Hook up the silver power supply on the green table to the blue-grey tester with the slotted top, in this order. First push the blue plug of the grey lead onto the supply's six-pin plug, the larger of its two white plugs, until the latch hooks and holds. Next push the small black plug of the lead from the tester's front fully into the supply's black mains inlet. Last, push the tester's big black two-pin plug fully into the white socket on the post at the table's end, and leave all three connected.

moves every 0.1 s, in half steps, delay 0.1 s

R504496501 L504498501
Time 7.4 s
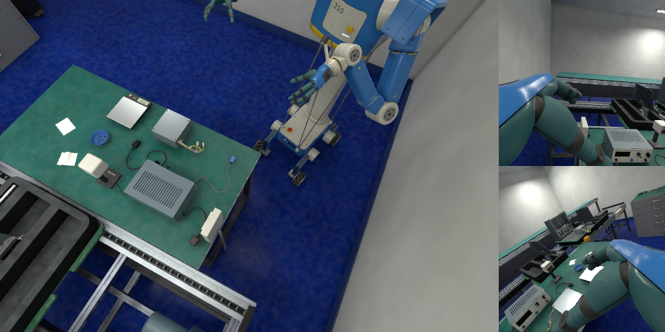C567 R479712512488541409401501514096t515488623i521606624m504606625e575717598 L550692402418557495515530594096t515512623i521394624m504394625e651730410

R504500501 L504502501
R504512501e500514500 L504512501e500514500
R502528500e500532500 L504528501e498532500
R502542500e500546500 L502544500e500546500
R502552500e502550498 L502554500e505552505
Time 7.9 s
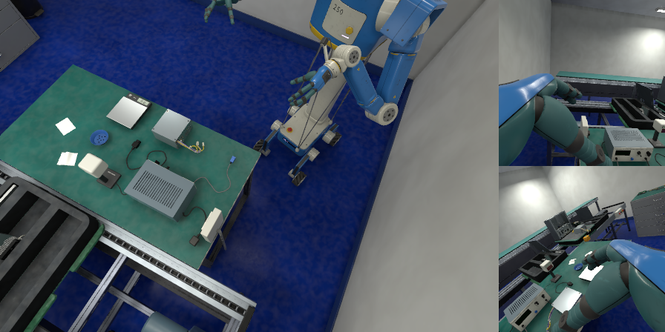C567 R479716512488541409401501514096t515488623i521606624m504606625e575722598 L550696402418557495516530594096t515512623i521394624m504394625e651735410

R502554500e504550499 L502554500e507552505
R504550501e502548498 L504550501e504550503
R504542501e500546500 L504542499e500546500
R504542501e500546500 L504542499e500546498
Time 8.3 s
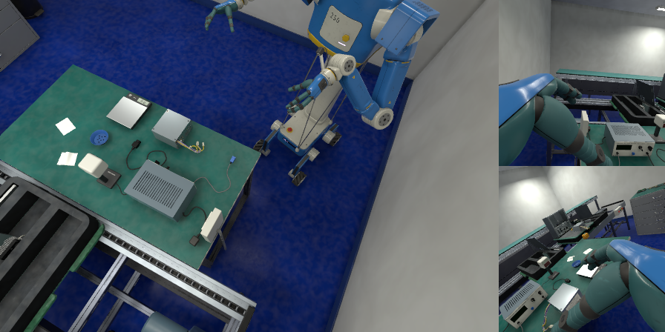C567 R479727512488541409401501514096t515488623i521606624m504606625e576731598 L550706402418557495516530594096t515512623i521394624m504394625e652745411

R502544500e500546500 L504544499e500546500
R502544500e500546500 L504544501e500546500
R504542501e500546500 L504544501e500546500
R504542501e500546500 L502542500e498546500
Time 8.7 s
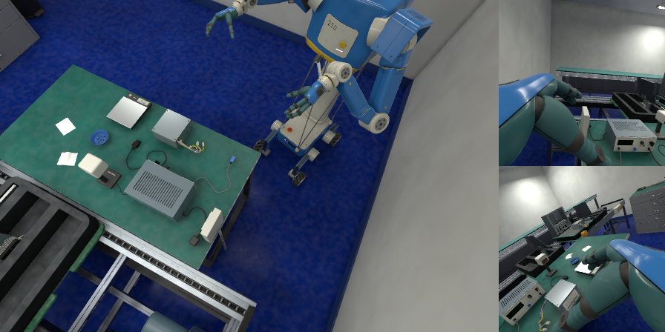C567 R479737512488541409401501514096t515488623i521606624m504606625e576740598 L550716402418557495516530594096t515512623i521394624m504394625e653754411

R504538501e498544502 L502538500e496544497
R502530500e494544503 L502530500e489542492
R502514500 L504516501e491526493
hold
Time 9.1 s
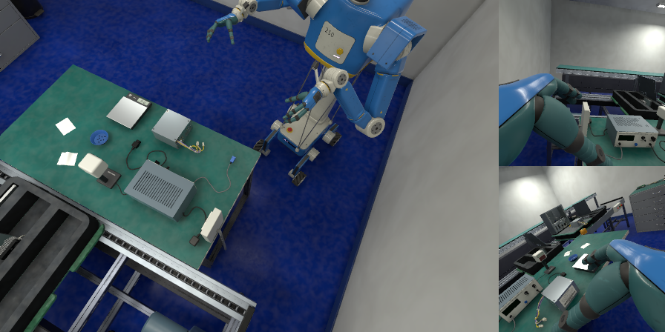C567 R479743512488541409401502514096t515488623i521606624m504606625e575748598 L550723402418557495515530594096t515512623i521394624m504394625e651761410

hold
hold
hold
hold
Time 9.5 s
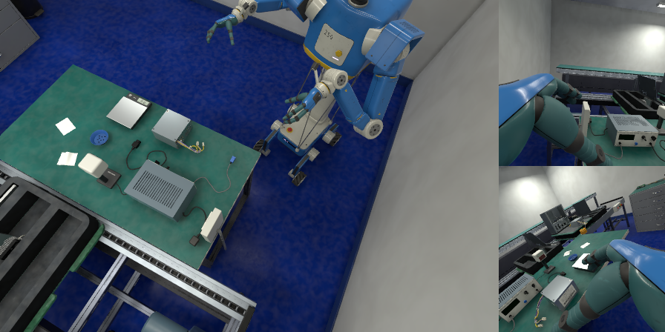C567 R479743512488541409401501514096t515488623i521606624m504606625e575747598 L550723402418557495515530594096t515512623i521394624m504394625e651761410

B500499500
B503496501
B506491503
R500500500 B510485505
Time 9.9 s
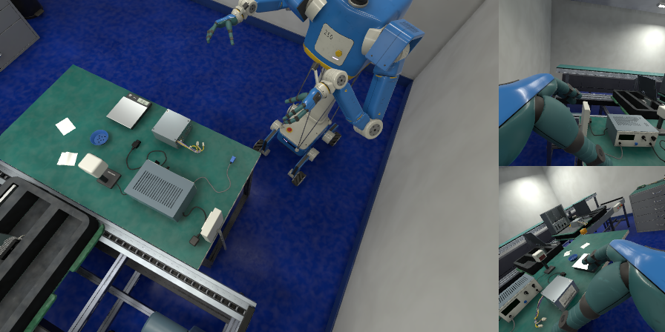C567 R478742512488541409401501514096t515488623i521606624m504606625e573748598 L549722402418557495515530594096t515512623i521394624m504394625e649761410

B513479507
B517474508
B520468509
B524464511
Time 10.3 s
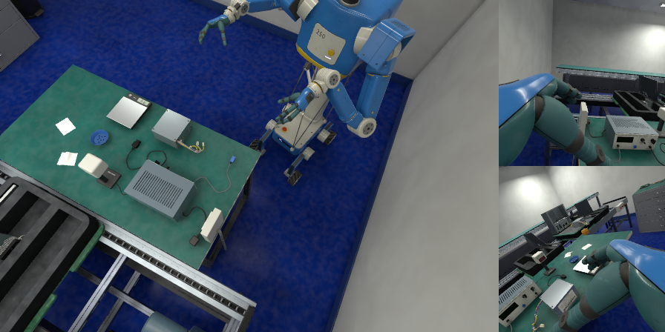C567 R466743510490541409401501512096t515488623i521606624m504606625e559748599 L539723402418557493513530594096t515512623i521394624m504394625e639761413

B527459513
B530455514
B532452515
B534449516
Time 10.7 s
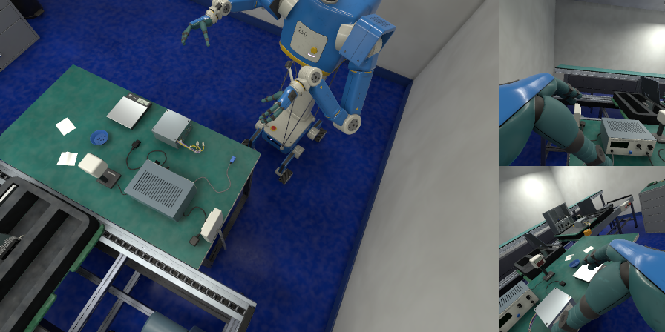C567 R440743507494541409400501507096t515488623i521606624m504606625e533748599 L519723402419557489509530595096t515512623i521394624m504394625e621761417

B536445518
B538442519
B540440519
B540439519
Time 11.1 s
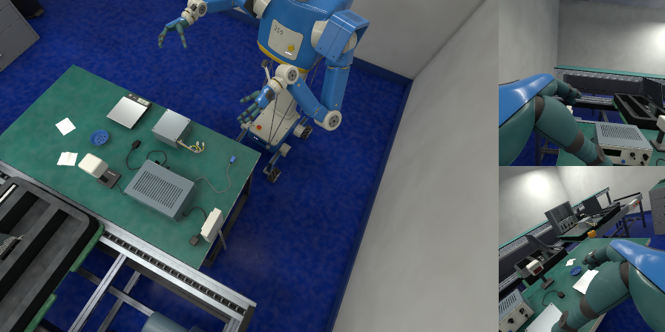C567 R415743502499541409400501502096t515488623i521606624m504606625e500748598 L499723401419557485504530595096t515512623i521394624m504394625e598761421

B542437520
B542437520
B542438519
B541438520
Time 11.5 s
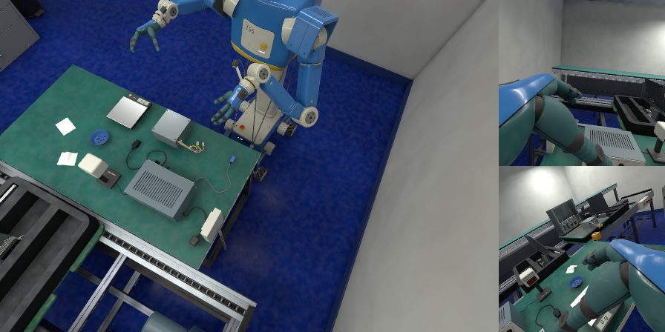C567 R384743494504541409400502496096t515488623i521606624m504606625e463748595 L473723398420557480499530595096t515512623i521394624m504394625e572761424

B541439520
B540439519
B539441518
B537444517
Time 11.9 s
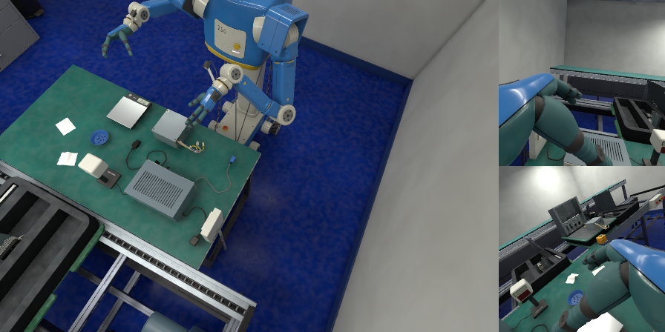C567 R352743484510541409401502490096t515488623i521606624m504606625e429748591 L447723393422558476493530595096t515512623i521394624m504394625e546761425

B535447517
B533450516
B531453515
B528457513
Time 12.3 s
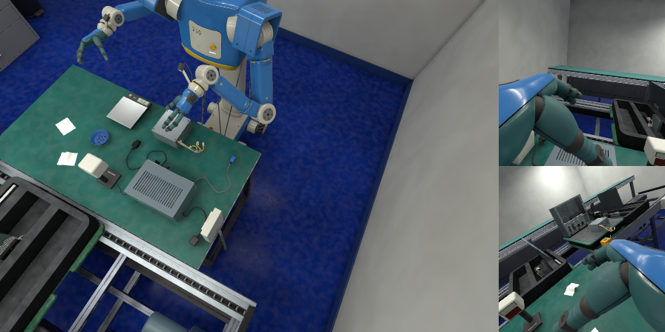C567 R331743476513541410401502486096t515488623i521606624m504606625e400748585 L430723389423557472489530595096t515512623i521394624m504394625e525761425

B524462512
B522467511
B518473509
B515478507
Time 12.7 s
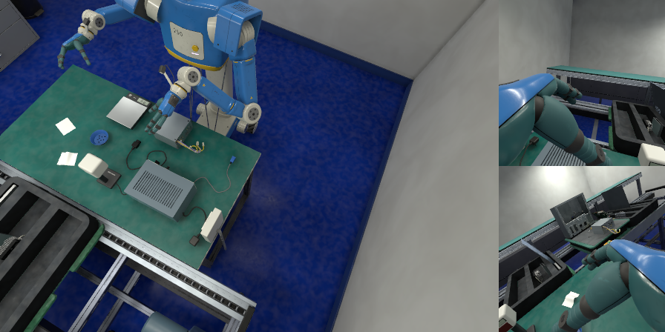C567 R315744469516541410402502483096t515488623i521606624m504606625e381748580 L416723386424558470486530594096t515512623i521394624m504394625e511761425

B511483505
B508488503
B503494502
hold
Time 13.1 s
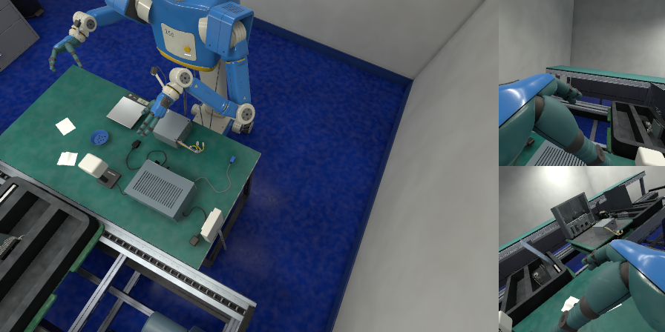C567 R309743466517541410402502482096t515488623i521606624m504606625e374748578 L411723384424558469485530594096t515512623i521394624m504394625e506761424

hold
hold
hold
hold
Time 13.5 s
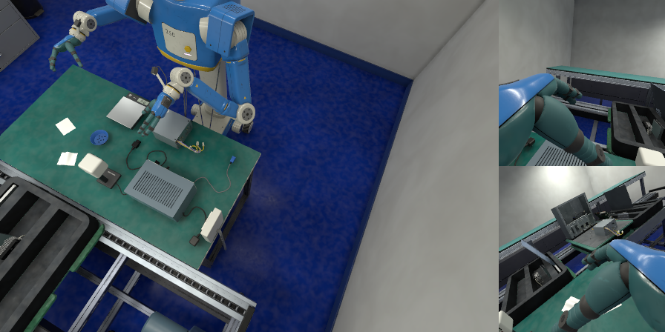C567 R310743466517541410402501482096t515488623i521606624m504606625e374748578 L413723384424557469485530594096t515512623i521394624m504394625e506761424

hold
hold
hold
hold
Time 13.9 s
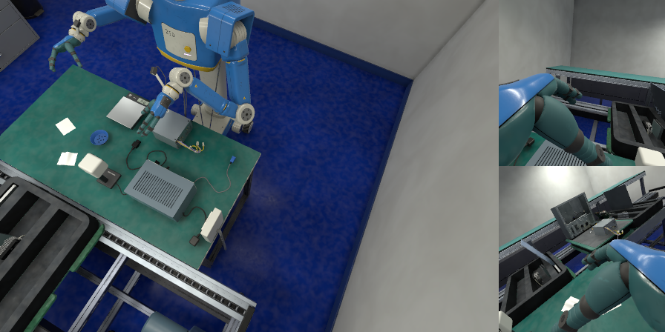C567 R310743466517541410402502482096t515488623i521606624m504606625e373748579 L412723385424557469485530594096t515512623i521394624m504394625e506761424

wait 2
Li499500500m500508500
Li497500500m500530494
Li495500500m501553474
Li495500500m502551453
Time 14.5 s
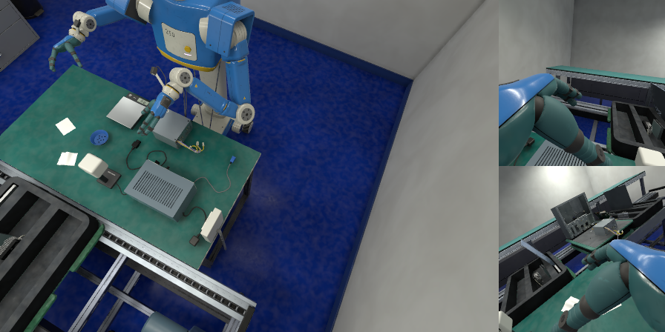C567 R310743466517541410402502482096t515488623i521606624m504606625e373748578 L412723385424557469485530594092t515512623i519394624m504414623e506761424

Lm502531457
Lm501510474
hold
hold
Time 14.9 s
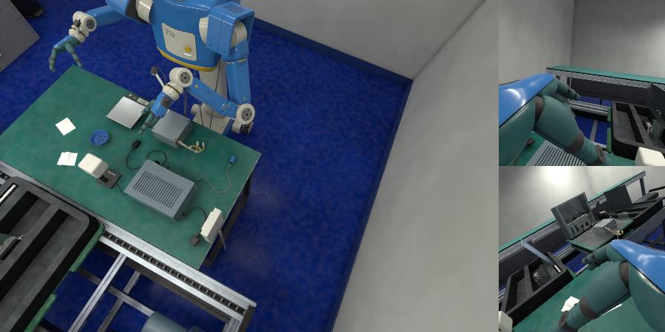C567 R310743466517541410402502482096t515488623i521606624m504606625e373748579 L412723385424557469485530594071t515512623i515395624m506456576e506761424

hold
Ri499500500m500492500
Ri497500500m500470494
Ri495500500m501447474
Ri495500500m502448453
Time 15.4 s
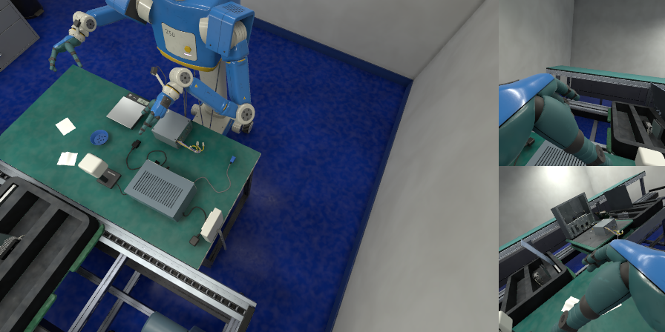C567 R310743466517541410402502482092t515488623i519606624m504586623e374748578 L412723385424557469485530594071t515512623i515395624m506456574e506761424

Rm502469457
Rm501490474
hold
hold
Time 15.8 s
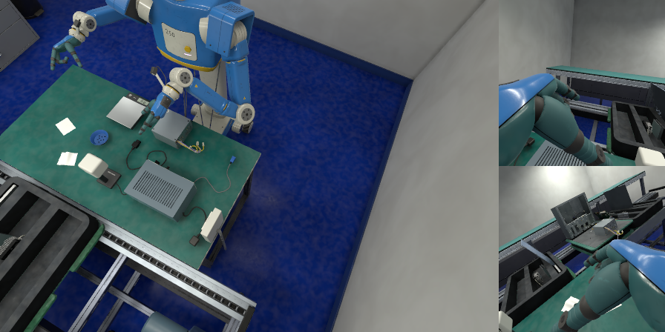C567 R310743466517541410402502482071t515488623i515605624m506544576e374748578 L412723385424557469485530594071t515512623i515395624m506456574e506761424

hold
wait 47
R521504493501492494500t500508502i500486502 L508508487502506486500t500492502i500514502
R541512483504484486500t500511502i500483502 L514522474504514472500t500489502i500517502
R556518475504478484500t500514501i500485501 L521530465505520462500t500486501i500515501
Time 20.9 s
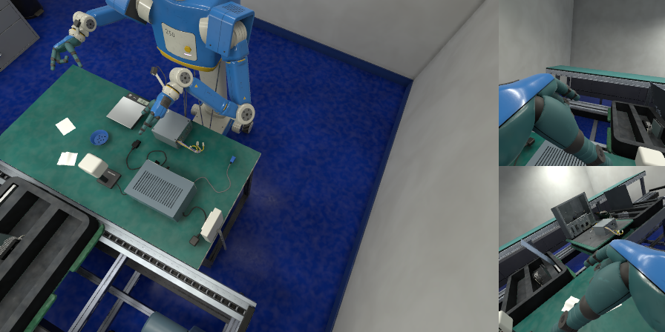C567 R312744466521541411402504479064t515491624i515598625m506543575e372746579 L413724383427561471488531595064t515509624i515402625m506456574e508759422

R560516472504476484500t500511500i500489500 L525532465505520462500t500489500i500511500
R562512472502472486500t500509500i500489500 L526530469505520462500t500491500i500511500
R562508472502470488500t500510500i500489500 L528532474505520464500t500490500i500511500
R564506473501470490500t500510500i500489500 L527532478505522464500t500490500i500511500
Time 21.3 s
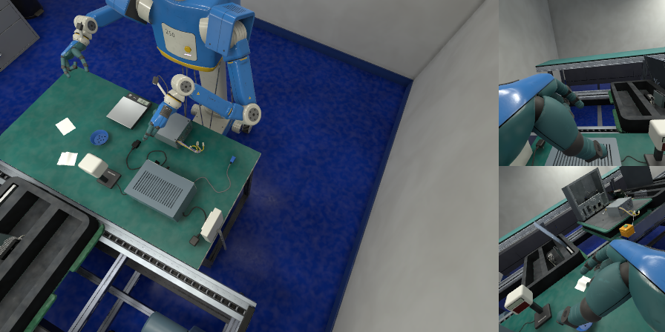C567 R324747460539540417408514463042t515506625i515581626m506543575e368743580 L417731377441579483508527596042t515494625i515419626m506456574e514752416

R564504473501470490500t500509500i500488500 L529536480507524465500t500491500i500505500
R567502471499468492500t500508500i500494500 L533536480507524465500t500492500i500506500
R567502469499466494500t500509500i500494500 L535536483507524465500t500491500
R569500467499466494500t500510500i500496500 L536536487507524465500t500498499i500506499
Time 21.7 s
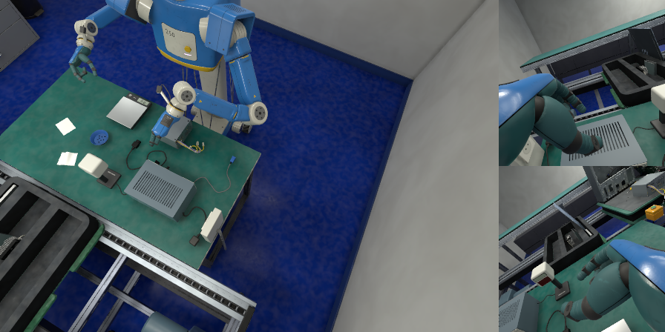C567 R336749455557537427418519446025t515517625i515570626m506543574e362742578 L423739374459591494529519594026t515483625i515427626m506457574e521745412

R571498468499466496500t500503499i500494499 L536538489509526465500t501485497i502518496m500500498
R571496468497464495500t501515496i502482495m500500498 L538538491509526467500t500495499i500505499m500500499
R571498468494464497500t500504499i500496499m500500499 L538538491510526469500t501486497i501510497m500500498
R571496468494462499500t501514497i502490497m500500498 L539540495510526469500t499504501i498490502m500500501
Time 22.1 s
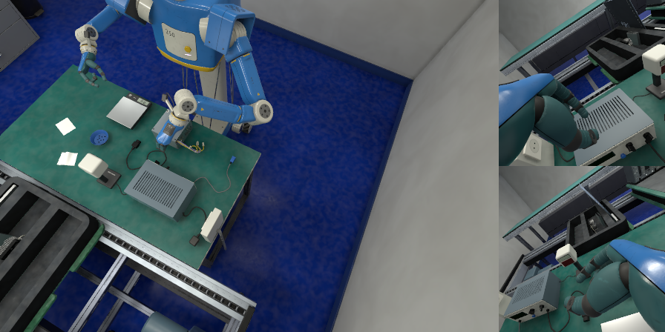C567 R350749449574534442434521428007t516528623i516558623m506543573e355743573 L431747372481598504547506588010t516473623i516438624m506457573e525739409

R573496466494462501500t499497501i498510502m500500501 L541540498512528469500i499491502
R575496466494462501500 L543540498512528469500t499507502
R576496464492462501500t499494502i498509502 L543540498512528471500
R573496466492460503500 L542542502514528474500
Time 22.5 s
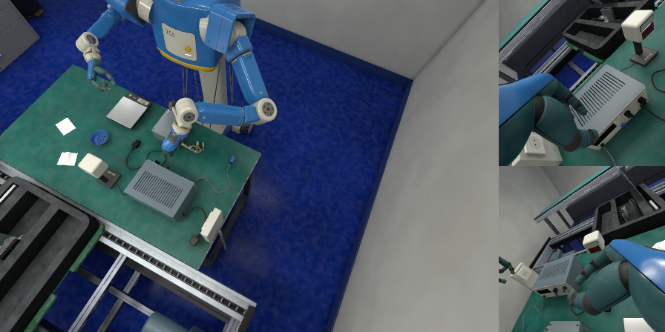C567 R365748443586532460453517413010t515529623i515564625m506543574e348747563 L439755371502599514562488578018t515477624i515430626m506457574e527734408

R576496464491458505500 L544542504516530474500
R576496464489458505500 L544542504516530474500
R574498464489460505500 L544542504518530474500
R573500466489460505500 L544542506517530476500
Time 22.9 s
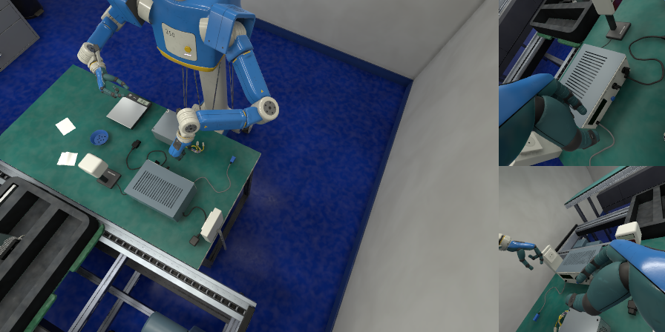C567 R379748437593532483479510403012t515527624i515566625m506543574e342752548 L448764372523595521572469562019t515477625i515430626m506457574e528732407

R573500466487460506500 L545542508519530476500
R575502466487460508500 L545544510521532479500
R575502466487460508500 L543542508523530481500
R573506466487460508500 L543542510525530483500
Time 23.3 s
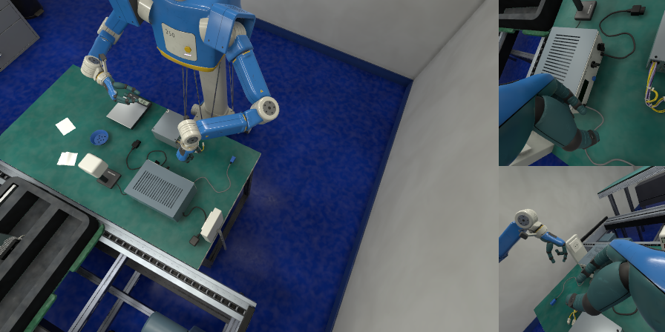C567 R393749431593536505505502400012t515527624i515566625m506543574e339756530 L457772373541587526577451541019t515477625i515430626m506457574e528731406

R573508466485460508500 L543542510527530484500
R571512468484460510500 L543542512526530485500
R571514470484460510500 L541542512528530488500
R569516471484462510500 L541542512529528492500
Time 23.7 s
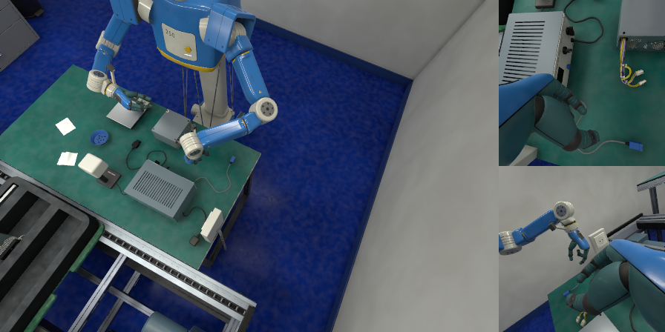C567 R409752424586543529535493407012t515527624i515566625m506543574e341759510 L466782375557576531577437513019t515477625i515430626m506457574e526732406

R567518471484462510500 L541540512531526494500
R566524473484462510500 L540540514533526497500
R564526473484462512500 L539538513535526499500e483500492
R562532474484462512500 L537538511536524503500e482494487
